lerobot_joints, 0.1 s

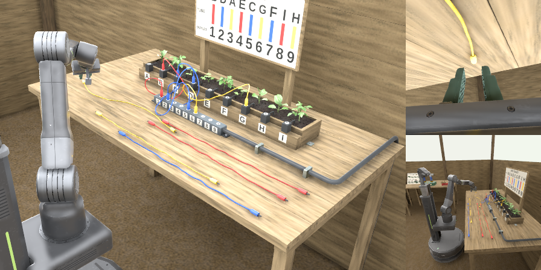R joints -51 31 70 18 36 155, 501 509 59, 29 64 -71, -91 41 0, 24. Torso joints 187. Base. Camera -504 -1163 866, 63 59 -50, 70 -71 4
{"j1.pos": -50.9, "j2.pos": 31.4, "j3.pos": 70.3, "j4.pos": 18.0, "j5.pos": 35.7, "j6.pos": 154.7, "grip.pos": 22, "t1.pos": 186.9, "forward.pos": 0.0, "left.pos": 0.0, "turn_left.pos": 0.0}

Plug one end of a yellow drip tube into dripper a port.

{"j1.pos": -51.4, "j2.pos": 34.8, "j3.pos": 67.6, "j4.pos": 17.8, "j5.pos": 34.8, "j6.pos": 155.1, "grip.pos": 22, "t1.pos": 186.9, "forward.pos": 0.0, "left.pos": -0.1, "turn_left.pos": 0.0}
